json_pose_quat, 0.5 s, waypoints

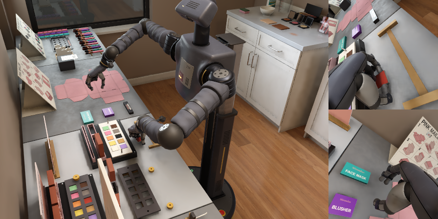R 471 -399 163, 0 0 -100, 98 -18 0, 42, tips 15 18 124, 23 75 126, 6 75 126, -10 41 66, -21 39 59. L 350 -31 9, 0 1 -100, -6 100 1, 16, tips 17 -25 106, 17 -69 107, 6 -44 66, -10 -41 59, -21 -40 53. Base. Camera 726 1104 1019, -34 -75 -56, -91 41 1
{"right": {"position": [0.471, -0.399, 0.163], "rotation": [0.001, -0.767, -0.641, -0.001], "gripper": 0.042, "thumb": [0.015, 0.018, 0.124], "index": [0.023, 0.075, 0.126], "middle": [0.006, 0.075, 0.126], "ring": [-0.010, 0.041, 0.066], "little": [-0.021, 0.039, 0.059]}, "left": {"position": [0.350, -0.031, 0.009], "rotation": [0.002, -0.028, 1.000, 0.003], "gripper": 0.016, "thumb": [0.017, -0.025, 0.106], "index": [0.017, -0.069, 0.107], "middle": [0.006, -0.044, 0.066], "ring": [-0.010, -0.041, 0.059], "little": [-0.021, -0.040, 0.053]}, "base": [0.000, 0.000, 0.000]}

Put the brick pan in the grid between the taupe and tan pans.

{"right": {"index": [0.023, 0.076, 0.126]}, "left": {"position": [0.420, -0.068, 0.051], "rotation": [-0.001, -0.028, 1.000, -0.001], "gripper": 0.001, "thumb": [0.017, -0.029, 0.105], "index": [0.017, -0.065, 0.106], "ring": [-0.011, -0.042, 0.057]}}
